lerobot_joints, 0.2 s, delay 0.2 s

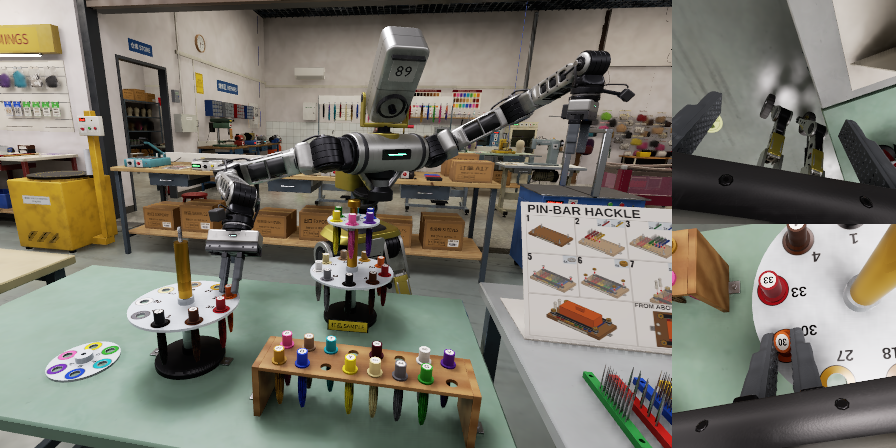R joints 111 131 -115 120 -124 58 -149, 264 -584 149, 48 -32 -82, -56 -83 0, 13. L joints 130 40 -109 69 -65 107 -139, 489 290 440, 0 0 -100, 23 -97 0, 110. Torso joints 410. Base. Camera 966 -772 477, -81 52 -26, 54 84 2
{"right_j1.pos": 111.4, "right_j2.pos": 131.3, "right_j3.pos": -115.5, "right_j4.pos": 120.1, "right_j5.pos": -123.9, "right_j6.pos": 58.4, "right_j7.pos": -148.8, "right_grip.pos": 12, "left_j1.pos": 129.9, "left_j2.pos": 39.9, "left_j3.pos": -109.4, "left_j4.pos": 68.5, "left_j5.pos": -64.9, "left_j6.pos": 107.5, "left_j7.pos": -139.4, "left_grip.pos": 100, "t1.pos": 410.2, "forward.pos": 0.0, "left.pos": 0.0, "turn_left.pos": 0.0}

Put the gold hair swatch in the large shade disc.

{"right_j1.pos": 111.1, "right_j2.pos": 131.3, "right_j3.pos": -114.6, "right_j4.pos": 120.4, "right_j5.pos": -123.4, "right_j6.pos": 58.9, "right_j7.pos": -148.9, "right_grip.pos": 27, "left_j1.pos": 129.9, "left_j2.pos": 39.9, "left_j3.pos": -109.4, "left_j4.pos": 68.5, "left_j5.pos": -64.9, "left_j6.pos": 107.5, "left_j7.pos": -139.4, "left_grip.pos": 100, "t1.pos": 410.3, "forward.pos": -0.2, "left.pos": 0.0, "turn_left.pos": 0.0}
